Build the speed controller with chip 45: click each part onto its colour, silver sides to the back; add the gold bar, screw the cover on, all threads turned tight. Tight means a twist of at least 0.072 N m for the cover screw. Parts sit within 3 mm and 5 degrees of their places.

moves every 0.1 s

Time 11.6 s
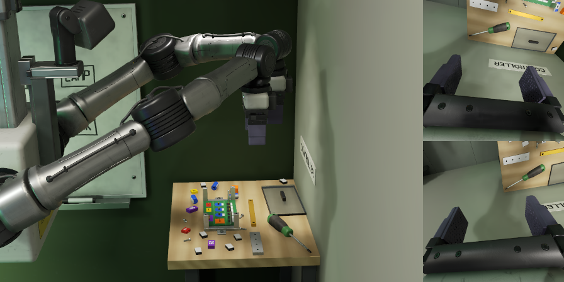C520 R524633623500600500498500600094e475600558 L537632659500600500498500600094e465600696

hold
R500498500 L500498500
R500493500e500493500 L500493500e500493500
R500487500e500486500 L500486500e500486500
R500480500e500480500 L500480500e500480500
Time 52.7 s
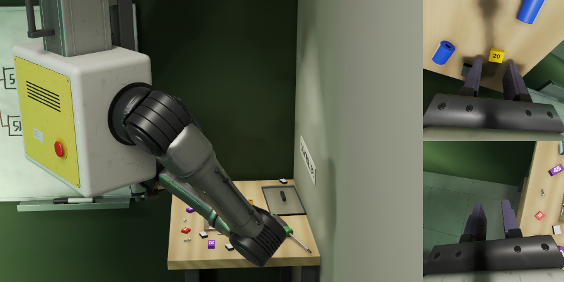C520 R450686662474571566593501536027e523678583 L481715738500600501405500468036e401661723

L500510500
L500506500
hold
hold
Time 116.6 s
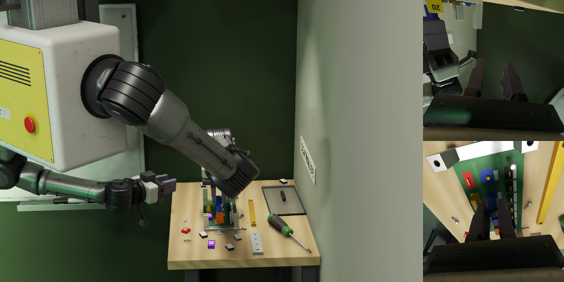C520 R501708695500600500600500502017e510651614 L467697705574508566434495575029e353672681

hold
hold
R500501500
R500502500
R500504500
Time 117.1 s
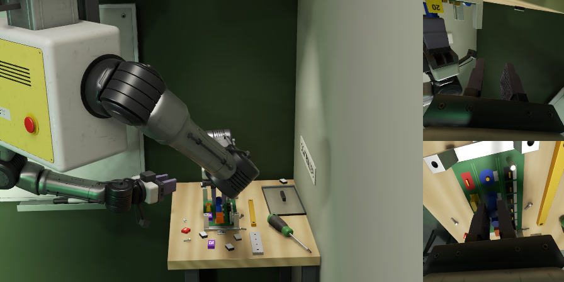C520 R502709695500600500600500502017e509651614 L467697705574508566434495575029e353672681

R500506500
R500509500
R500511500e499499503
R500514500e499498503
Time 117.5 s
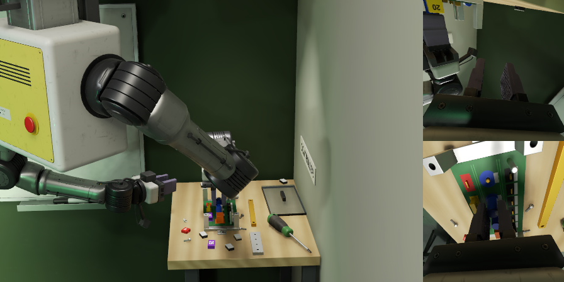C520 R501710695499600500600501502017e509651615 L467697705574508566434495575029e353672681

R500516500e498499503
R500516499e497502502
R500515498499500499500
R500511498
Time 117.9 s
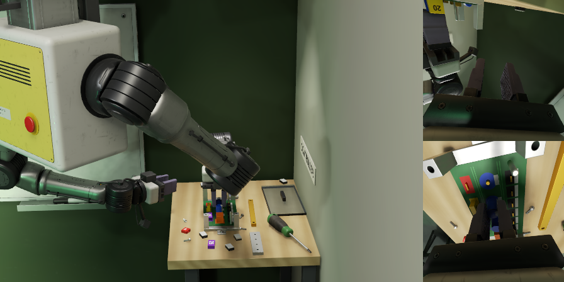C520 R502711695500600500600500502017e510650615 L467697705575508566434496575029e354672681

R500507498
R500503498
R500500499
R500499499
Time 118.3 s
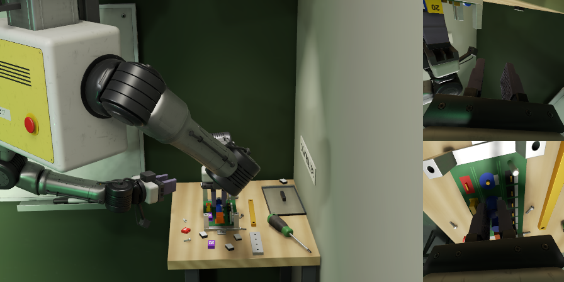C520 R501711695500600500600500502017e510650615 L467697705574508566434495575029e353672681

hold
hold
R500499499500500500510
R500499499500500500509
hold
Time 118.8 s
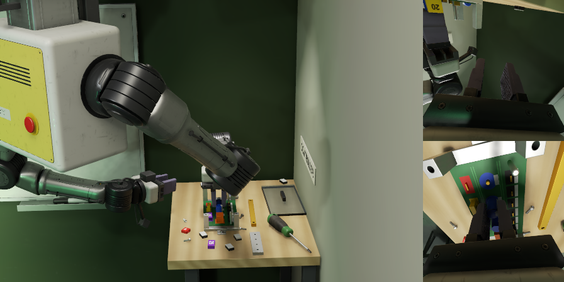C520 R501711695500600500600500502017e510650615 L467696705574508566434495575029e353672681

hold
hold
hold
R500498500
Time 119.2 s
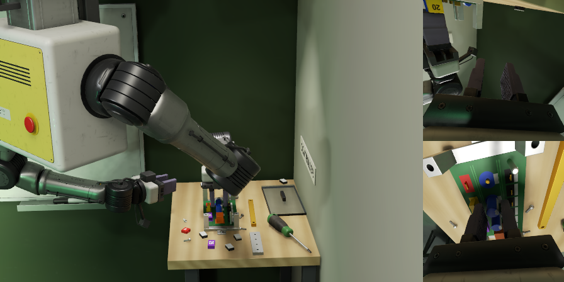C520 R502711695500600500600500502026e510650615 L467696705574508566434495575029e353672681

R500496500
R500492499
R500486499500501500500
R501481497500505500500
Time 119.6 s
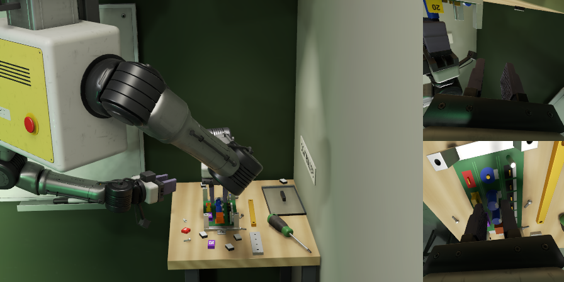C520 R501706695500600500600500501026e511649615 L467697705574508566434495575029e353672681

R502480492500513500500
R503483485500521500507
R504487478499529500500
R504490475499533501500
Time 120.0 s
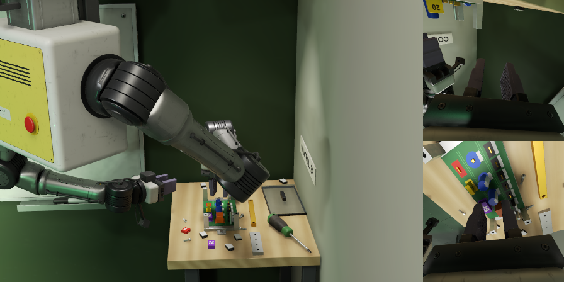C520 R503699688500600499595500468032e515651609 L467697705575508566434495575029e353672681

R504492475500535500500
R505494475500535500500
R504496475500535500500
R505497475499535500500
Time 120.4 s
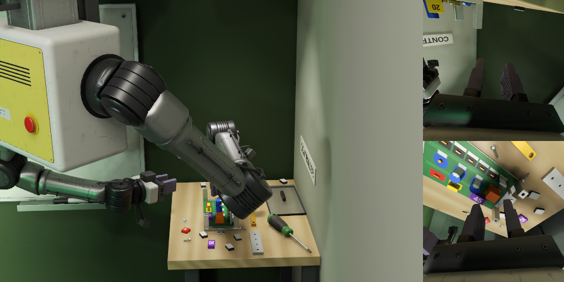C520 R504697677500600500568500427033e516656598 L467697705575508566434495575029e353672681

R504498475499535500500
R504499475500535500500e492516475
R504501474500535500500e490517475
R504502474499535500500e489516476
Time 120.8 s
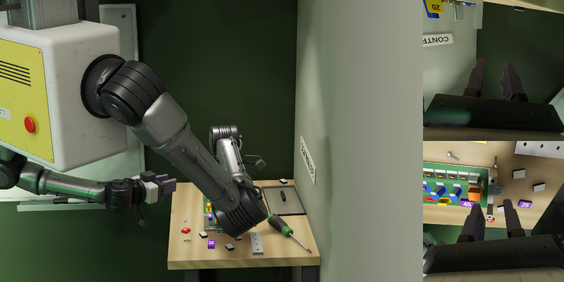C520 R506696667500600500524500403033e513662588 L467697705575508566434495575029e353672681

R505503475499535500500
R505505475500535500500
R505507475500535500500
R504508475499535500500
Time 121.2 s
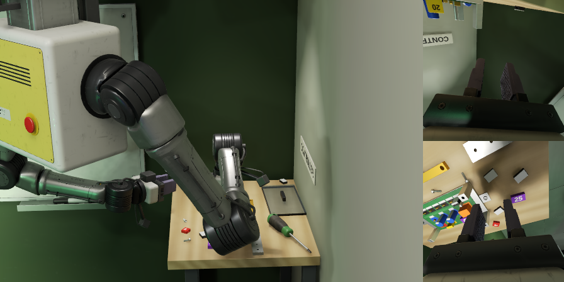C520 R508698656499600500474500404033e508668577 L467697705575508566434495575029e353672681

R504509475499535499500
R504510475500534499500
R504512474500534500500e477513476
R505513475500534500500
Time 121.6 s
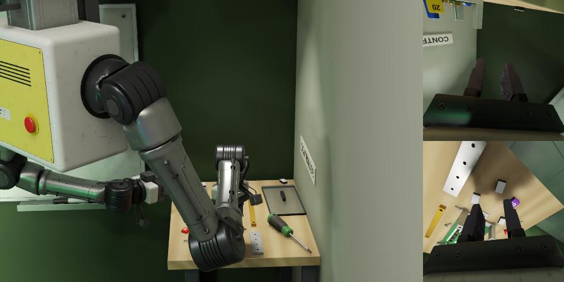C520 R509703646499600500431499428033e500673568 L467697705575508566434495575029e353672681

R504514477499533500500
R503512480499528500500
R502509486500520500500
R502506492500512499500
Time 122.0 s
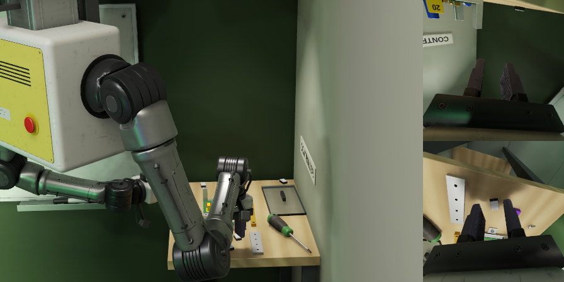C520 R510707638499600500410499457033e492677561 L467697705574508566434495575029e353672681

hold
R500500500500501500500
hold
hold
hold
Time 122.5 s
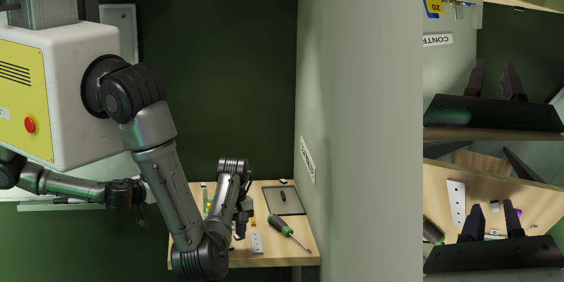C520 R510708638500600500409499459033e491677560 L467697705574508566434495575029e353672681

hold
R499500500
hold
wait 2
R500504500
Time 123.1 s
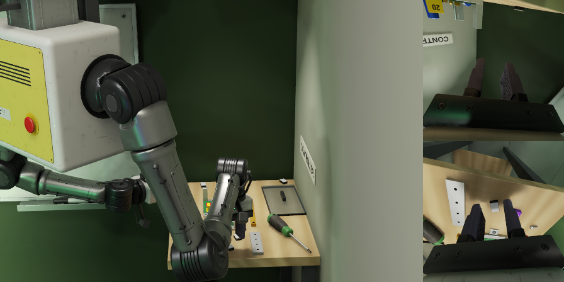C520 R510708638500600500409500459033e491677560 L467697705574508566434495575029e353672681

R501508500
R501514500500499500500
R501518500
R500519500501499500500
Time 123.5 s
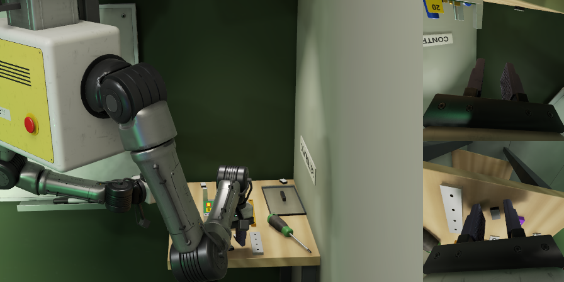C520 R510714638500600500409499458033e490677560 L467697705574508566434495575029e353672681

R500515500501499500500
R501510500
R501506500
hold
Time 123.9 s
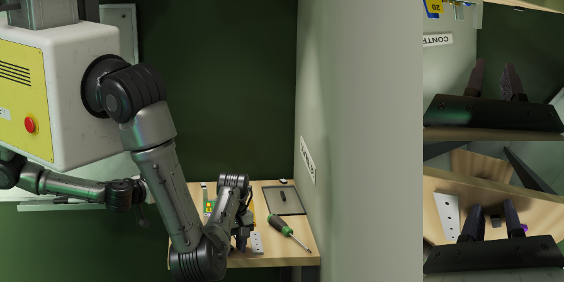C520 R510718638500600500409500457033e490677559 L467697705574508566434495575029e353672681

hold
R500500500500500500477
hold
hold
hold
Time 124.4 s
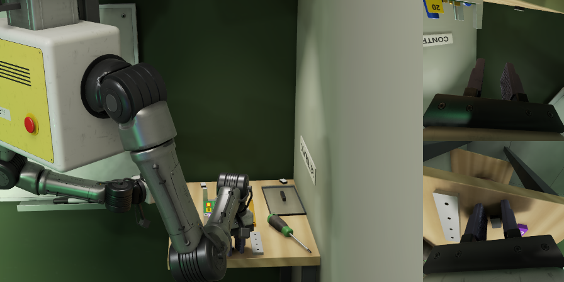C520 R510718638500600500409500457021e490677559 L467697705574508566434495575029e353672681

hold
hold
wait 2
R500497500
R500494501 L501500500501500500491
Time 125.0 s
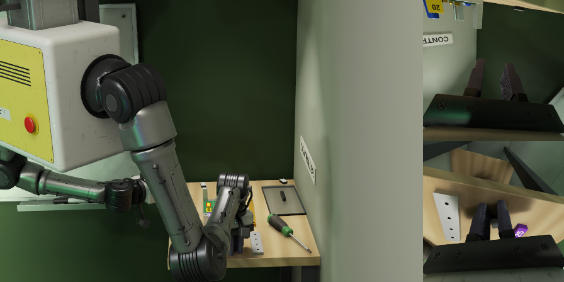C520 R510718638500600500410500457015e490677559 L467697705574508566434495575029e353672681

R500489501 L505499498503502504500
R500484503500498500500 L510498496506505509500
R502481510499492502500 L518496494512509516500
R503480521499486505500 L525495492517512522500e517494521
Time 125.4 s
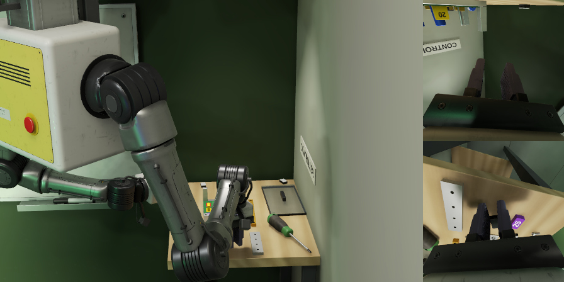C520 R510712639499600500412499453015e492677561 L470696703578511562440480578029e356672683

R505483533500478508500 L530493491520514525500e522492527
R506485541501472509500 L531493491522516525500e525489530
R507487545501469510500 L531494489523518524500e527487530
R506487546502469511500 L530494489523518523500e529484531
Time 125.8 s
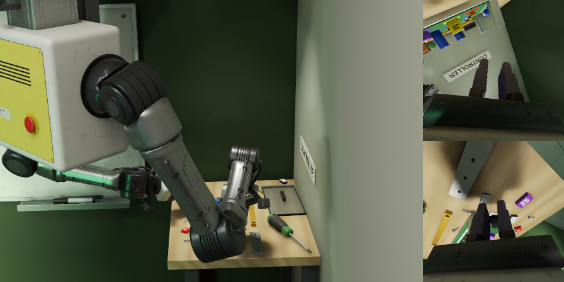C520 R513705655487599498435490425015e502671577 L483693699584521549471440575020e366667695

R507487546504469512500 L530494489523519522500
R507487546505469512500 L530494489524520521500
R507487546506469511500 L530494489524521520500
R506487546507470511500 L530493490524521518500
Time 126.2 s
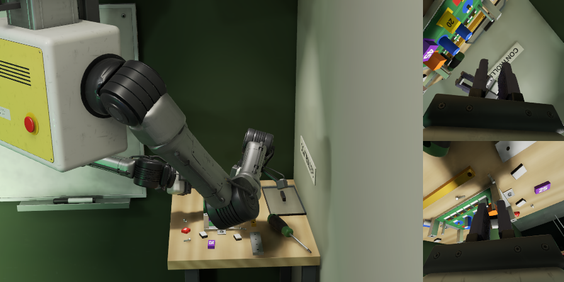C520 R516700674472596494476487404015e510661597 L495691694588532535511415551020e380659707

R506487544508472512500 L529493490524522516500
R506488540508474511500 L527495490523522514500e538468526
R505491530507480508500 L521496491518517511500
R503494520505487505500 L514497495512512507500
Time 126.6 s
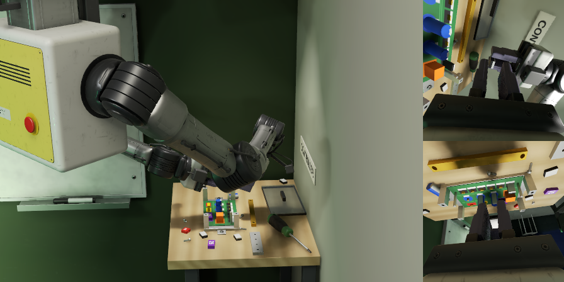C520 R519695691460591492514498401015e512647617 L506688690589540521538409515020e395648716

R501498508502493503500 L506499496506506504500
hold
R500501500500500500500
hold
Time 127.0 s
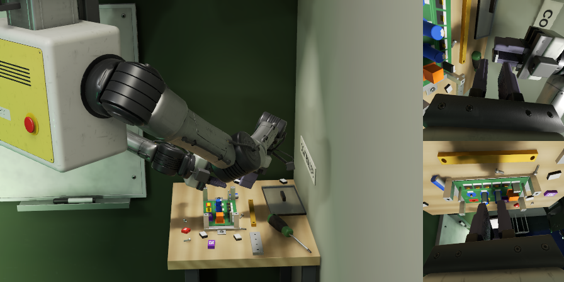C520 R520695693459591492520500402015e511644620 L508688689589542518541409508020e398645717

R500500500
L503501501
L507502501499500500500
L511504502
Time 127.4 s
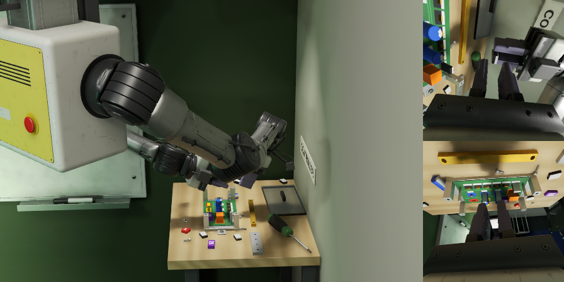C520 R520695693459591492519500402015e511644620 L510689689589542518541409509020e399645717

L513505503499500500500
L512505503
L509504502
L506503502
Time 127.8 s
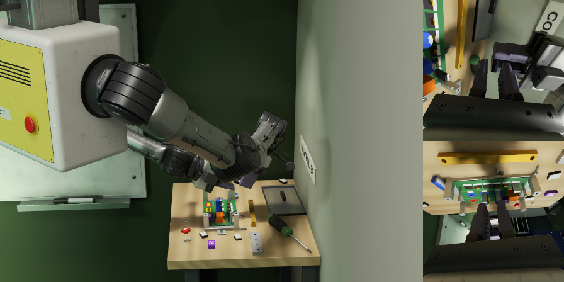C520 R520695693459591492519500402015e511644620 L514691690589542518541409509020e402646715

L505502501
hold
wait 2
L499500500500500500480
hold
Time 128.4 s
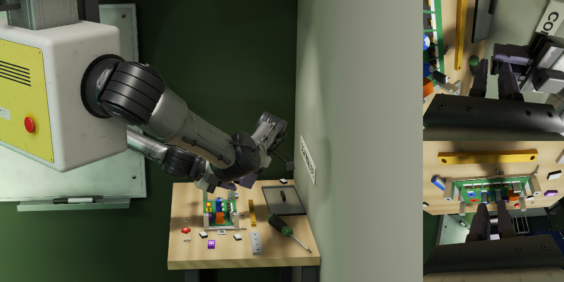C520 R520695693459591492519500402015e511644620 L515691690589542518541409509020e403646715

L500500500
hold
hold
hold
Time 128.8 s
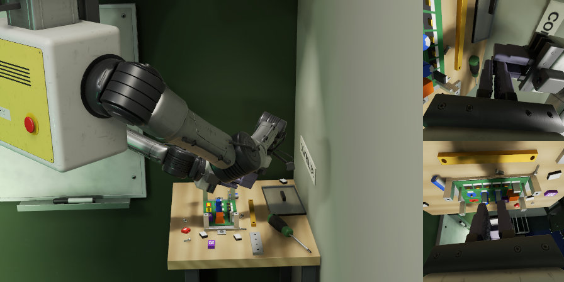C520 R520695693459591492519500402015e511644620 L515691690589542518541409509007e403646715

hold
hold
hold
hold
R500500500500500500512
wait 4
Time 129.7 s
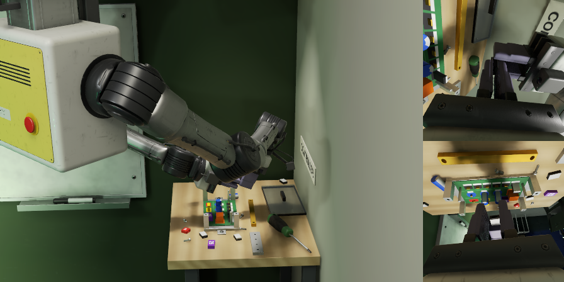C520 R520695693459591492519500402024e511644620 L515691690589542517541409509007e403646715

hold
hold
hold
Le497506496
Le490516489
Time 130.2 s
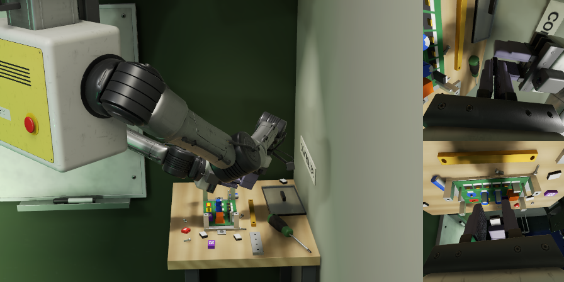C520 R520695693459591492519500402027e511644620 L515691690589542517541409509007e403647714

Le486525482
Le485528477
Le486527475
Le488525474
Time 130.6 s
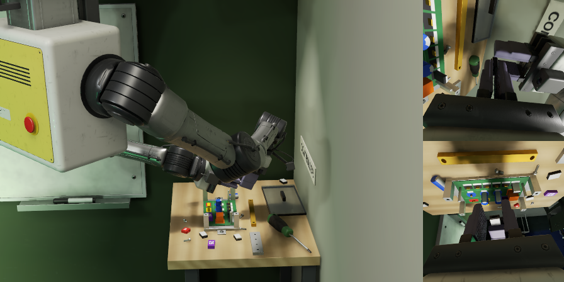C520 R520695693459591492519500402027e511644620 L515691690589543517542410509007e397657706

Le490524473
Le492523471
Le493522469
Le495521468
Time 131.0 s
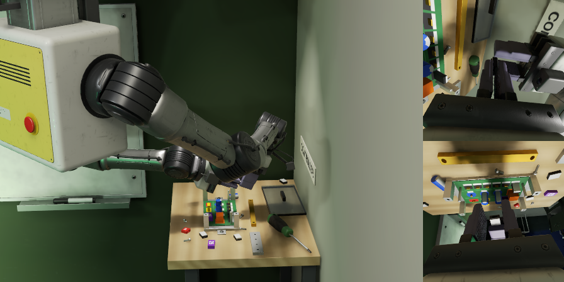C520 R520695693459591492519500402027e511644620 L515691690589543517542410509007e393666695

Le497519467
Le498514474
hold
hold
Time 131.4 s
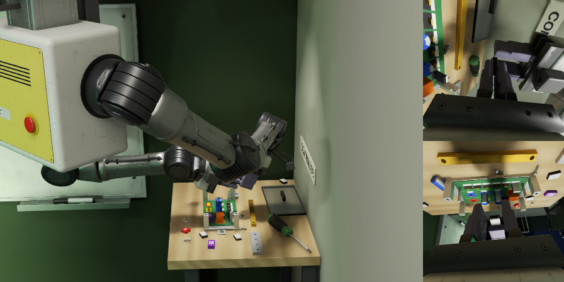C520 R520695693459591492519500402027e511644620 L515691690589542517541409509007e392672685

hold
hold
R502496500 L497499499
R504492500501500500500 L494497499
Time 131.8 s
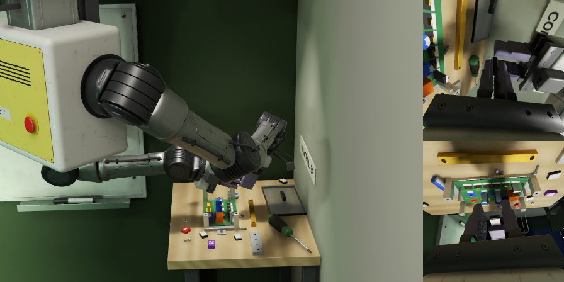C520 R520694693459591491520500402027e511644620 L515691690589542517541409509007e392672685

R506487499503501499500 L490498500500500505500
R507487496506503498500 L490500502499501511500
R505493488513506496500 L493506507498502520500
R502503480520508494500e501541444 L496512512497503527500
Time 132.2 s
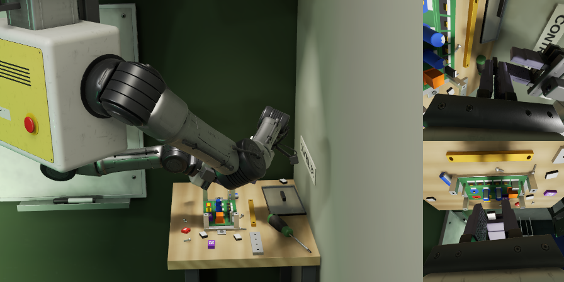C520 R522689691462592502516509402027e514649612 L511691691582555516555417509007e392669691

R499511472526511493500 L498516514496504533500
R498513470529512492500 L498518516496504536500
R498513469530513492500 L498516517495505537500
R498512470528512492500 L498515515495505537500e548474506
